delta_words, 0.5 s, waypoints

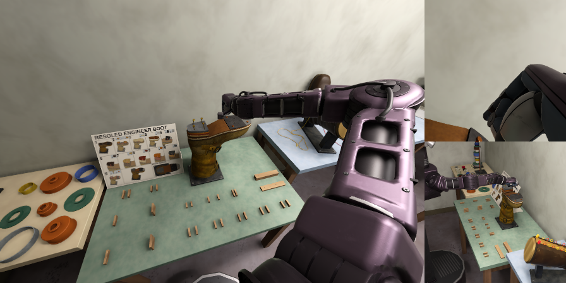R 50 298 558, -13 85 51, -22 -53 82, 0, tips 18 37 67, 15 37 103, 5 37 63, -9 34 56, -19 32 50. Base. Camera 681, 0 65 76, 100 0 0

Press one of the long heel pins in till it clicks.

R left 69 down 3 near 64 tipaway 0t500500501i500502501m500500500r500500500l500500500 B500500500
